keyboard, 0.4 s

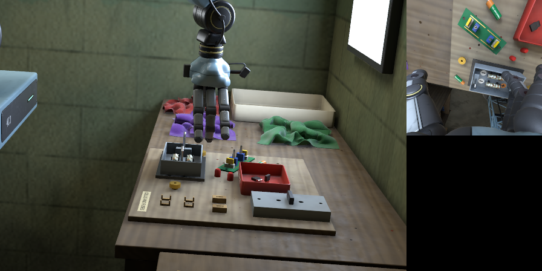R 36 412 1677, 0 100 7, 13 7 -99, 152, tips 0 -112 164, 30 126 155, 0 75 179, -30 106 171. Camera 1326, 2 26 97, 100 -7 0

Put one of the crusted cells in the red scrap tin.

> a13 f4 s3 e6
